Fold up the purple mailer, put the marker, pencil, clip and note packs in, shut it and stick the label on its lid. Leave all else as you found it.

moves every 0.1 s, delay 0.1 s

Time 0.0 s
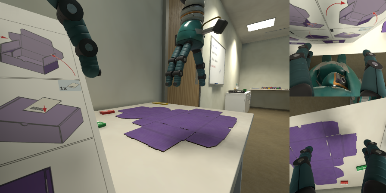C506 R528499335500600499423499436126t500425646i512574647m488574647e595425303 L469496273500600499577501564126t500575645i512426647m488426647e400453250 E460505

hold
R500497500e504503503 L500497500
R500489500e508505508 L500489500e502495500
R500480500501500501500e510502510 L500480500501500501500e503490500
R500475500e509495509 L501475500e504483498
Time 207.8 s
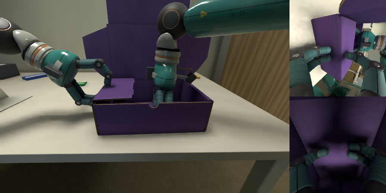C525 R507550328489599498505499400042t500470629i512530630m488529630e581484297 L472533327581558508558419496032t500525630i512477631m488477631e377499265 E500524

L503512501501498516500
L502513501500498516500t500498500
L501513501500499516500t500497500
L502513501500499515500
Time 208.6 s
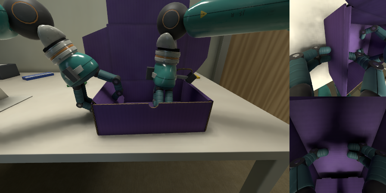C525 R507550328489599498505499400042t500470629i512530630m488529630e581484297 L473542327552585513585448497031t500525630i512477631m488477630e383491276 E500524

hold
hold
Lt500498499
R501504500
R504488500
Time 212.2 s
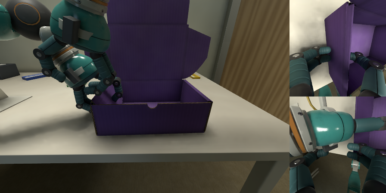C525 R461523311460591515592539505042t500470629i512529630m488529630e559473302 L473543327550586513587450498030t500524629i512477631m488477631e383491276 E500524

R499513500 Lt500499500
R500510500
Rm500503503 Lt500499499
Rm500506505
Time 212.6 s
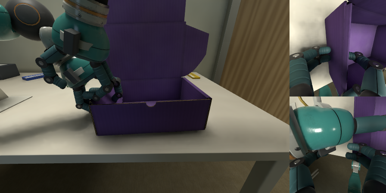C525 R460527311461591516592539505040t500470629i512529630m488525627e558475302 L473543327550586513587450498031t500524630i512476631m488476631e383491276 E500524

hold
Rm500508506
Rm500509506 Lt500497499i500502499m500503499
R501508500m500510507 L499501502500500502500t500492496i500507497m500507497
Rm500511507 L498502504500500504500t500486493i500511495m500511495
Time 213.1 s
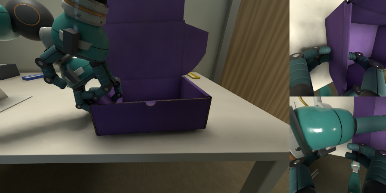C525 R460527311461591516592538505039t500470629i512529630m488524628e558475302 L473543327550586513587450498031t500524630i512476631m488476631e383491276 E500524

R502509500m500512507 L497502504500499504500t500486493i500512495m500512495
R502510500m500513506 L497501503500499503500i500511496m500511496
Rm500514506 L497500503500500503500t500489495i500511496m500510496
Rm500516507 L497499503500500502500t500489495m500510496
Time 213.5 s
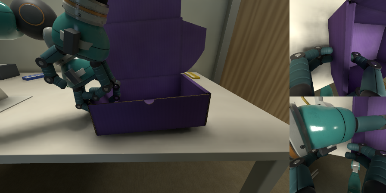C525 R461527311461591516592539505039t500470629i512529630m488524629e558475302 L472544327544589513589455499019t500518627i512482629m488482629e385490277 E500524

Rm500517507 L497499503i500510497m500510497
Rm500518507 L498498503501500501500t500490495i500510496
Rm500519506 L499498503t500489495i500510496m500510496
Rm500519506 Lt500489495i500510496m500510496
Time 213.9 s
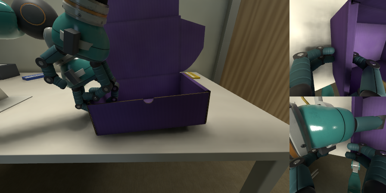C525 R461527311461591516592539505039t500470629i512529630m488525630e558475302 L471545327542590513591458499012t500515627i512485628m488485628e385489278 E500524

Rm500519506 Lt500489495i500510496m500510496
Rm500518506 Li500511496m500510496
Lt500489494m500511496
Lt500488493i500511495m500511495
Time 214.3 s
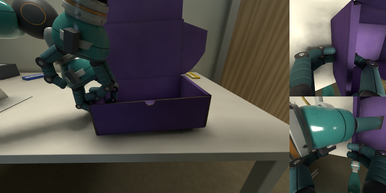C525 R461526311461591516592538505042t500470629i512529630m488529631e558475302 L471545327541590513591459499008t500512628i512487629m488487629e385489278 E500524

Lt500487492i500512495m500512495
hold
R502511501 L500499503
R503515501m500515505 L500501503
R504518501 L500504503
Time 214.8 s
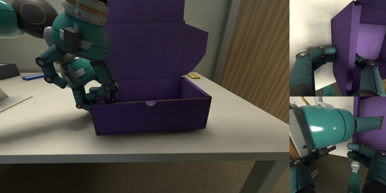C525 R461526311462591516592538505042t500470629i512529630m488530631e558475302 L470545327541590513591459499008t500513629i512488630m488488630e385489278 E500524

L500507503
L501509503
R502515500m500517507 L501509503
Lt500485490i500509497m500509497
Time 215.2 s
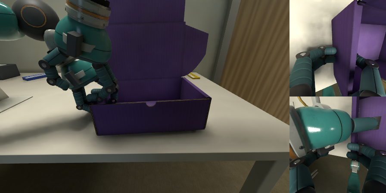C525 R462528311462591516592538505041t500470629i512529630m488528629e559475303 L470546328541590514591459498007t500514629i512489628m488489628e385490278 E500524

Rm500517507
Rm500518507
Lm500508499
Rm500518508
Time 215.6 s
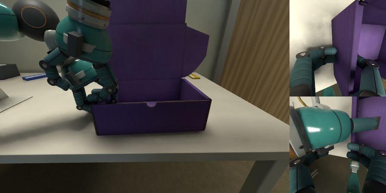C525 R462528311462591516593538505041t500470629i512529630m488528630e559475303 L470546328541590514591459498007t500514629i512489627m488490627e385490278 E500524

Li500508499
Rm500518508 L501506502t500488492i500506499m500506499
L502501502t500496498i500502500m500502500
L503497502499500498500t500501500i500499500m500499500
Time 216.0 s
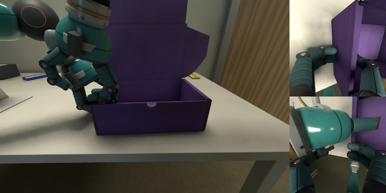C525 R462527311462591516593538505042t500470629i512529630m488529630e559475303 L470545328541590514591459498008t500514630i512489628m488489628e385490278 E500524

R500509500 L503496503499500497500t500502500i500498500m500498500
R498502500 L501496503500500496500t500504499i500497499m500498499
R497494500 Lt500505499i500497499m500497499
R497487501m500513504 L499499500500500497500t500511501i500490501m500489501
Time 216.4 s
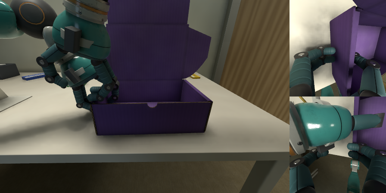C525 R461526311462591515593538505044t500470629i512529630m488535635e559474302 L471544328544589513590456499014t500517630i512487628m488487628e385490277 E500524

R499489501m500507501 L499499500500500497500t500511501i500490502m500489502
R500495500m500493496 L499499500500501497500t500507500i500491502m500491502
Rm500486494 L499500500500501497500t500502499i500495502m500496502
Rm500487494 Lt500499499
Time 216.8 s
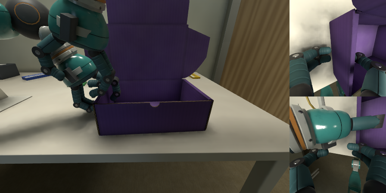C525 R461522311461591516592539504047t500470629i512529630m488540635e559473302 L471543328548587513588452498034t500528630i512477629m488476629e383490276 E500524

L500501500500500498500m500499501
Lt500499500
hold
Rm500499500
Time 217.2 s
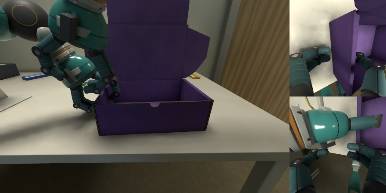C525 R461522311461591516592539504042t500470629i512529630m488530631e559473302 L471543328550586513587450498034t500527629i512475630m488475630e382490275 E500524

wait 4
L500501498
hold
hold
hold
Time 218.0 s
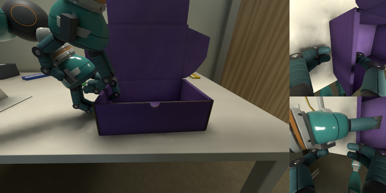C525 R461522311461591516592539504042t500470629i512529630m488529631e559473302 L471543328550586513587450498034t500527630i512475630m488475631e382490275 E500524

R518486501499500497500 L502499500499498501500t500504500i500496500m500496500
R536473502499499494500 L504496500499497502500
R548475503499499494500e535477497 L503485500500498504500
R552485503498499494500 L500475500500499507500i500498500m500498500
